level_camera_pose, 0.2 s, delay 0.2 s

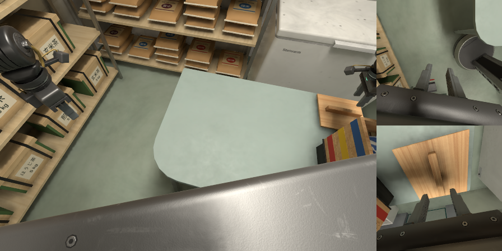R 697 562 442, 25 96 -7, 25 0 97, 46. L -350 424 286, 1 100 1, 77 0 -63, 31. Camera 686, 0 87 49, 100 0 0
R674640361525596493525500597046 L412606322501600501577500437031

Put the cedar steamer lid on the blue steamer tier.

R675647360525596493525500597043 L413606322
